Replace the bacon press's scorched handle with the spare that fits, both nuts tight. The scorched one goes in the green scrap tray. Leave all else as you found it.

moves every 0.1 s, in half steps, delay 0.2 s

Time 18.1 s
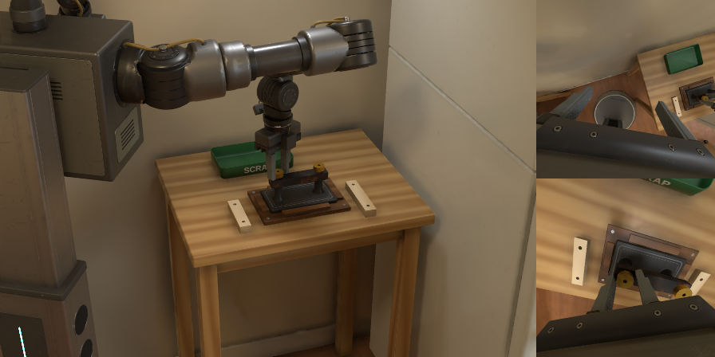C530 R500755701500600500582500557036e537657662 L393687711507594534598500480110e347573685

R499498498500612500500
R499500498500612500500e498500501
R500500500500612500500
R500500503500612500500
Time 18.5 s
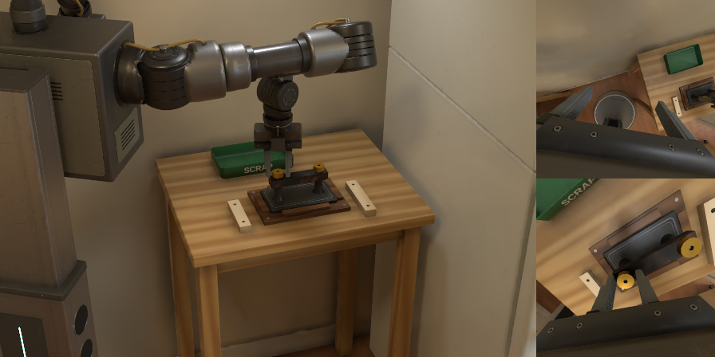C530 R500755701500600500598500481036e537657662 L393687712507594534598500480110e347573685

R500502500500612500500
R500500500500612500500e500500503 Le499500498
R499500498500612500500
R499498498500612500500
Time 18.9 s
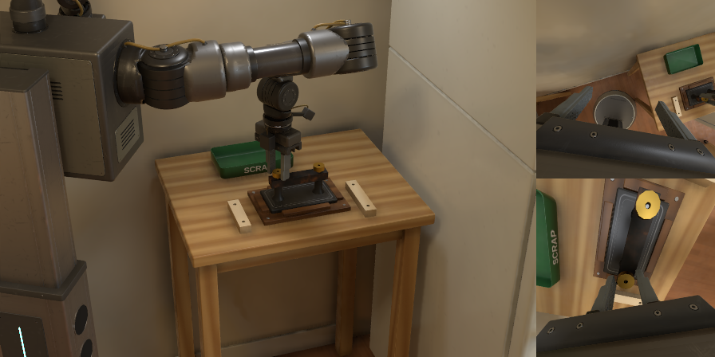C530 R500755701500600500555500417036e537658662 L393687712507594534598500480110e347573685

R500498500500612500500
R500500500500612500500e500500503 Le500500500
R500500500500610500500
R498500501500610500500
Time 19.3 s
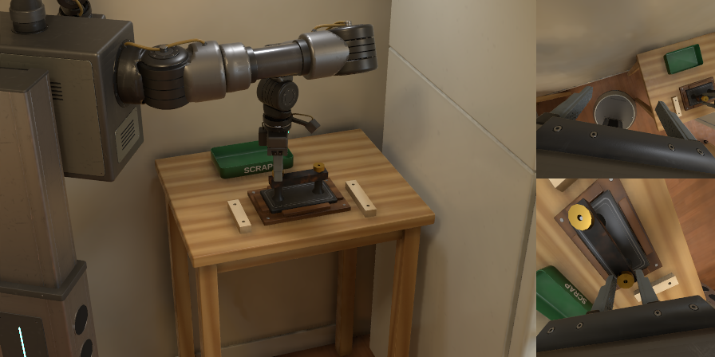C530 R500755701500600500469500405036e537659662 L393687711507594534598500480110e347573685

R499500498498612501500
R500500500498612501500
R500500500500612500500e502500499
R500500500500612500500
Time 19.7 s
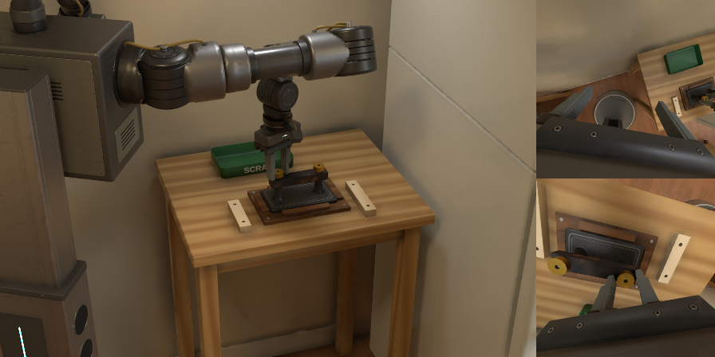C530 R500755701500600500411499455036e538660661 L393687711507594534598500480110e347573685

R500498500500610500500
R500500500500596500500
R498500501500570500485e501498502
R499500498500516500500
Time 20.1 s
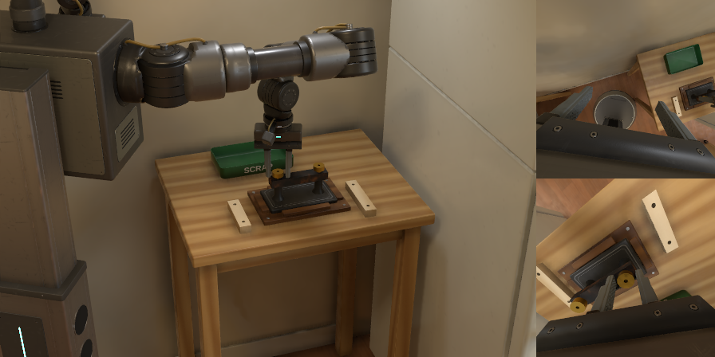C530 R500755701500600500402500521036e538660661 L393687711507594534598500480110e348572685

R500498500500462500500
R500498500500420500500
R500498500500398500500
R500498500500388500493e501494504
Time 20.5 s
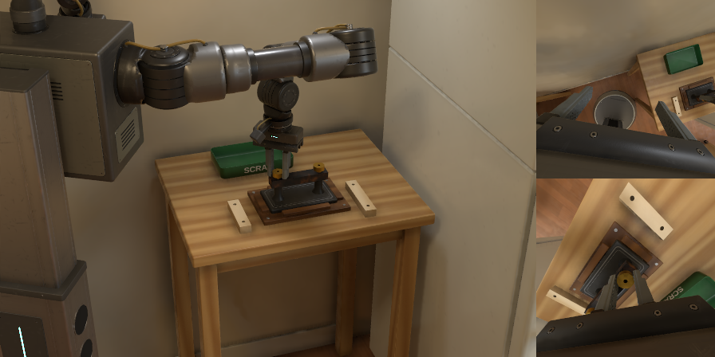C530 R500755701499600500403500522027e538660661 L393687712507594534598500480110e347573685

R500498500500388500504
R500498500500388500500
R500498500500388500500e498494504
R500498500500388500500
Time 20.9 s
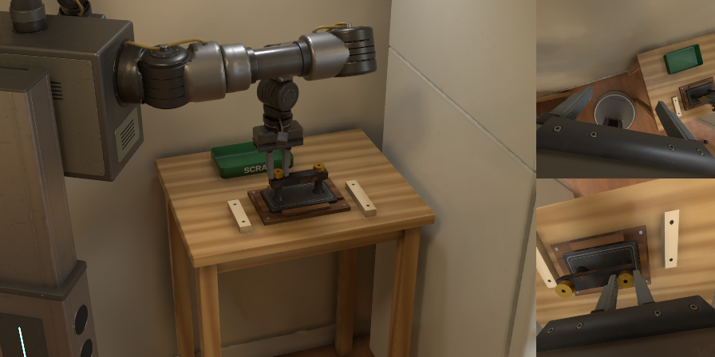C530 R500755701500600499415499448027e537660662 L393687711507594534598500480110e348572685

R500498500500386500500
R500498500500388500500
R502498499500388500500e500494500
R501498502500388500500
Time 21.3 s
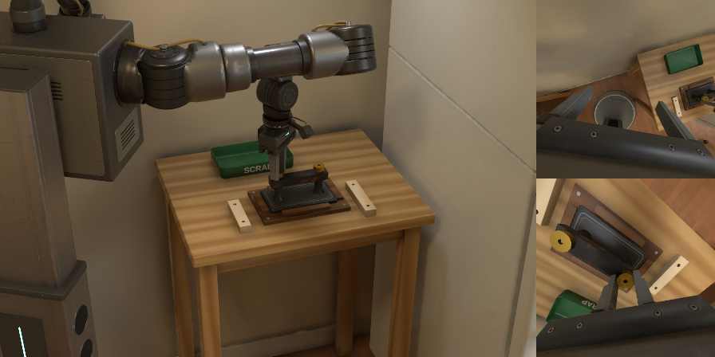C530 R499755701500600500488500401027e537659662 L393687711507594534598500480110e347573685

R501498502500386500500
R501498502500388500500e498492504
R501498502500388500500
R501498502500388500500
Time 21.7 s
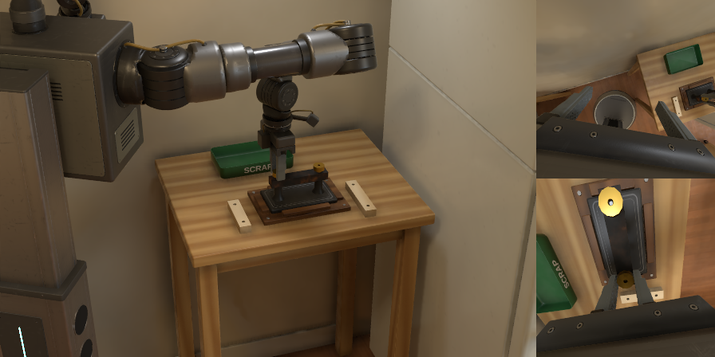C530 R500755701500600500563500422027e537658663 L393686711507594534598500480110e347573685

R501498502500388500500
R501498502500388500500e502492499
R501498502500388500500
R501498502500388500500
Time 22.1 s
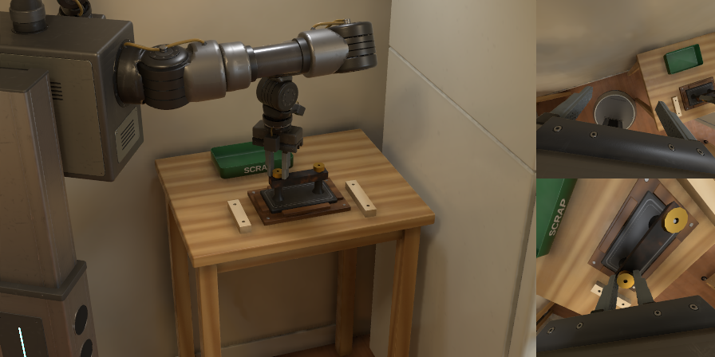C530 R500755700500600500599500490027e537657663 L393687711507594534598500480110e347573685

R500498503500388500500
R500498503500388500500e502496499
R500498503501388502500
R498498501501388502500e500492497
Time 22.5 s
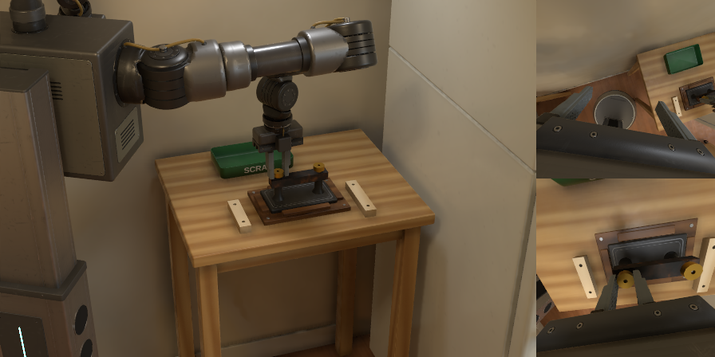C530 R500755701500600500577500564027e537657663 L393687711507594534598500480110e348572685

R498498501500388500500
R498498501500388500500
R498498501500390500500
R498498501500406500500e498492504
